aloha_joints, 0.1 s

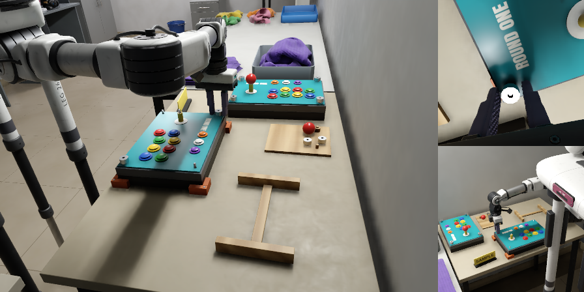R joints 14 92 -94 116 -90 86 -168, 559 301 69, 0 -1 -100, -100 1 0, 29. Torso joints 613. Base. Camera 881 -501 480, -32 79 -52, 94 34 -7
[0.250, 1.603, -1.648, 2.030, -1.578, 1.498, -2.927, 0.26, 0.613, 0.000, 0.000, 0.000]

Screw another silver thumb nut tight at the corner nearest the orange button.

[0.250, 1.603, -1.648, 2.030, -1.578, 1.498, -2.925, 0.00, 0.613, 0.000, 0.000, 0.000]
